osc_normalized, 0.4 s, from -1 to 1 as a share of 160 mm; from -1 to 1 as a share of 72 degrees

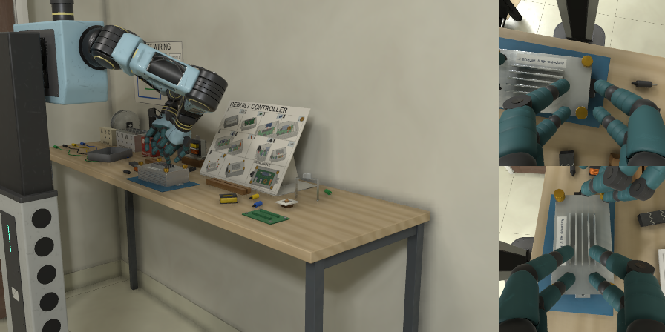R 378 -48 97, -1 57 -82, 100 1 0, 16, tips 19 -16 131, 19 16 131, -19 16 131, -19 -16 131. L 401 74 100, -50 -5 -86, -11 99 0, 26, tips 18 21 131, 19 -21 131, -19 -22 131, -19 22 131. Base. Camera -717 -1578 461, 68 70 -21, 72 -69 -1

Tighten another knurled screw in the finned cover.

[0.006, -0.001, -0.117, 0.000, 0.000, 0.000, 0.72, 0.000, 0.000, 0.000, 0.000, 0.000, 0.000, 0.000, 0.000, 0.000, 0.000, 0.000, 0.000, 0.000, 0.000, 0.000, 0.000, 0.000, 0.000, 0.53, 0.000, 0.000, 0.000, 0.000, 0.000, 0.000, 0.000, 0.000, 0.000, 0.000, 0.000, 0.000, 0.000, 0.000, 0.000]
